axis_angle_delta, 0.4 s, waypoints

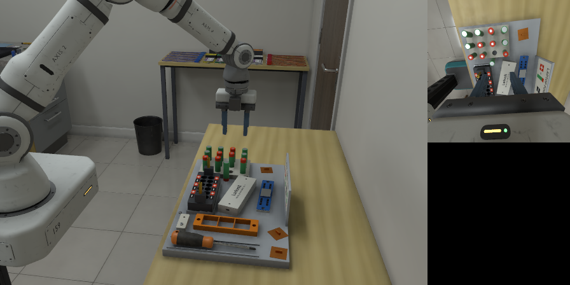R 523 368 996, 0 0 -100, 100 0 0, 49. Base. Camera 613 -664 1440, -13 90 -42, 99 15 0

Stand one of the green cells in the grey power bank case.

position: -2.6 0.4 -8.4; gripper: 2.8
base: 0.0 0.0 0.0
